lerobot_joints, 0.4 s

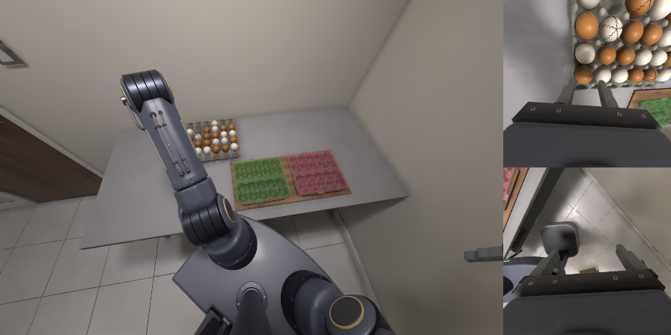R joints 19 -5 0 100 -19 79 -17, 326 -396 1156, 0 0 -100, 0 -100 0, 110. L joints 53 36 -23 78 22 56 -38, 280 636 898, 15 -16 -98, 68 -70 22, 43. Torso joints 568. Base. Head 35 58. Camera 28 41 1567, 43 30 -85, 57 -82 0
{"right_j1.pos": 19.3, "right_j2.pos": -5.0, "right_j3.pos": -0.3, "right_j4.pos": 99.6, "right_j5.pos": -19.1, "right_j6.pos": 79.1, "right_j7.pos": -17.0, "right_grip.pos": 100, "left_j1.pos": 52.9, "left_j2.pos": 36.1, "left_j3.pos": -23.0, "left_j4.pos": 78.4, "left_j5.pos": 22.0, "left_j6.pos": 56.0, "left_j7.pos": -38.5, "left_grip.pos": 39, "t1.pos": 568.0, "forward.pos": 0.0, "left.pos": 0.0, "turn_left.pos": 0.0, "pan.pos": 35.0, "tilt.pos": 58.0}

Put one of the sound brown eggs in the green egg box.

{"right_j1.pos": 19.3, "right_j2.pos": -5.0, "right_j3.pos": -0.3, "right_j4.pos": 99.6, "right_j5.pos": -19.2, "right_j6.pos": 79.1, "right_j7.pos": -17.0, "right_grip.pos": 100, "left_j1.pos": 53.2, "left_j2.pos": 36.4, "left_j3.pos": -22.7, "left_j4.pos": 78.7, "left_j5.pos": 22.5, "left_j6.pos": 55.3, "left_j7.pos": -38.8, "left_grip.pos": 39, "t1.pos": 568.0, "forward.pos": 0.0, "left.pos": 0.0, "turn_left.pos": 0.0, "pan.pos": 35.0, "tilt.pos": 58.0}
